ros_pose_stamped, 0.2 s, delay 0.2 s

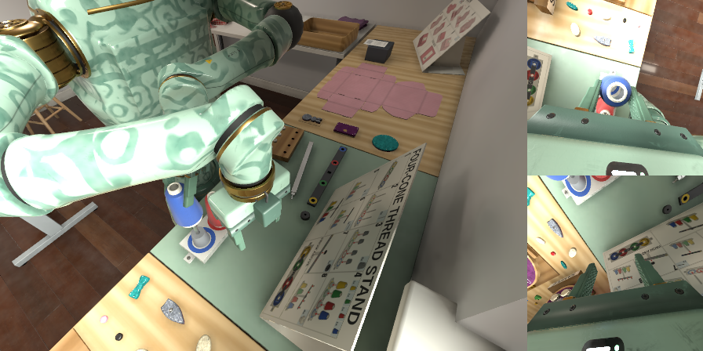R 530 -222 242, 0 1 -100, 26 97 1, 68. L 338 -238 218, 0 -45 -90, -100 -2 1, 47. Base. Camera 668 -369 604, -41 52 -75, 83 56 -6
right_pose: {position: {x: 0.5299, y: -0.2220, z: 0.2418}, orientation: {x: 0.129, y: 0.992, z: 0.003, w: 0.001}}
right_gripper: {position: 0.0678}
left_pose: {position: {x: 0.3376, y: -0.2375, z: 0.2185}, orientation: {x: 0.694, y: -0.682, z: 0.161, w: 0.163}}
left_gripper: {position: 0.0467}
base: {forward: 0.0000, left: 0.0000, turn_left: 0.000}

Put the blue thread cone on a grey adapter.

right_pose: {position: {x: 0.5301, y: -0.2210, z: 0.2419}, orientation: {x: 0.129, y: 0.992, z: 0.003, w: 0.001}}
left_pose: {position: {x: 0.3386, y: -0.2408, z: 0.2097}, orientation: {x: 0.689, y: -0.687, z: 0.161, w: 0.164}}
left_gripper: {position: 0.0380}
